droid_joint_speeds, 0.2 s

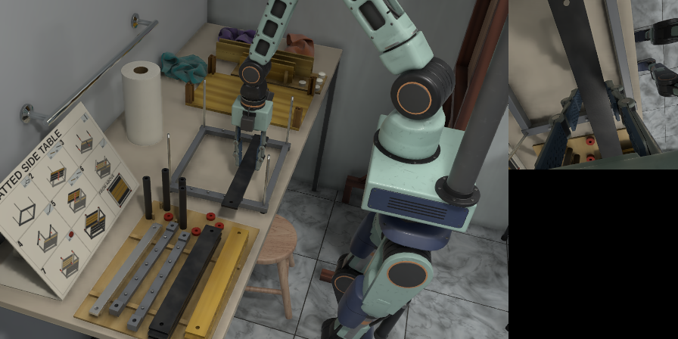R joints 18 42 5 122 -12 17 87, 414 -91 96, 0 1 -100, -100 0 0, 43. Torso joints 444. Camera 135 1094 1049, 17 -76 -63, -96 -27 7

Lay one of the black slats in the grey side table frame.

[0.51, 0.09, 0.02, -0.17, -0.10, 0.09, -0.46, 0.73, 0.000]
